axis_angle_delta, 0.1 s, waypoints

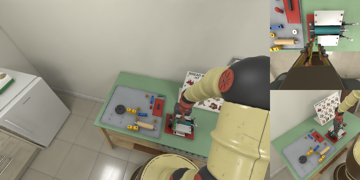R 387 -120 173, -4 0 -100, -29 -96 1, 22. Base. Camera 43 187 974, 62 -4 -78, -6 -100 0

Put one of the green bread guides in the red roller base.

position: 4.2 0.0 0.1; rotation: -0.26 -0.75 -0.61 1.9; gripper: 6.3
